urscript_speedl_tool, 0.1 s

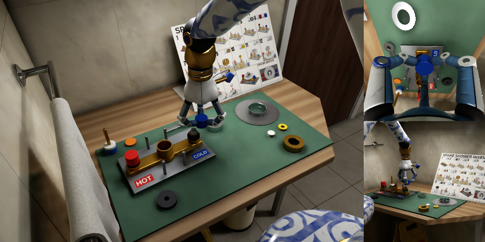R 25 463 552, 0 100 1, 0 1 -100, 29, tips 0 -23 132, 20 11 132, -19 11 132. Camera 566, -4 64 77, 100 6 0

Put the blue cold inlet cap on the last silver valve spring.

speedl(in_tool([-0.045, -0.005, 0.032, -0.04, 0.02, -0.19]), a=5)
rq_move(230)
set_thumb([0.000, 0.000, 0.000])
set_index([0.000, 0.000, 0.000])
set_middle([0.000, 0.000, 0.000])
